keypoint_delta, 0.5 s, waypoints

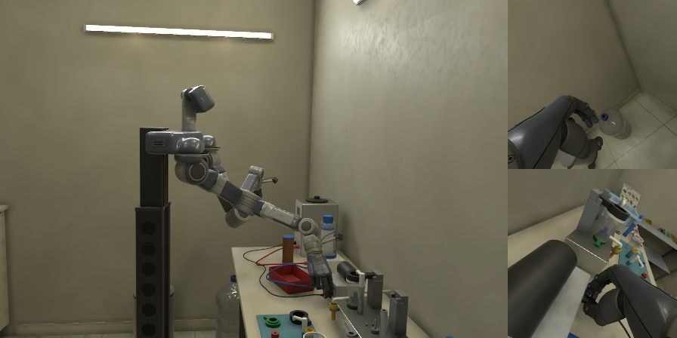R 266 579 1397, 14 99 2, 9 0 -100, 10, tips 15 32 124, 24 57 125, 8 57 124, -10 43 56, -22 42 51. L 29 447 2215, 0 100 -1, 2 -1 -100, 24, tips 15 -27 125, 24 -66 125, 6 -66 125, -10 -40 66, -21 -39 59. Base. Camera 622, 0 10 99, 100 -2 0

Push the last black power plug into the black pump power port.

R502500500502500491500500511t505528489i497486494m498487493r500500500l500500500 L500500500500500505500500496t500500500i500500500m500500500r500499500l500500500 B500500500
